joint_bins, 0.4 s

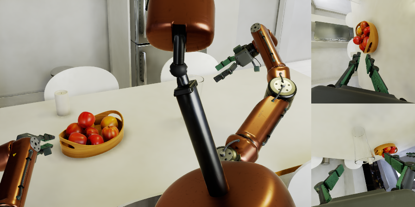R joints 102 136 -72 50 141 -92 -59, 361 -861 991, 76 15 -64, -19 98 0, 137. L joints 107 38 -61 79 115 -37 52, 818 -209 891, 15 -92 -36, 11 37 -92, 21. Torso joints 93. Camera 4 773 1618, 34 -84 -43, -93 -37 0

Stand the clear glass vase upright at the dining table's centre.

done
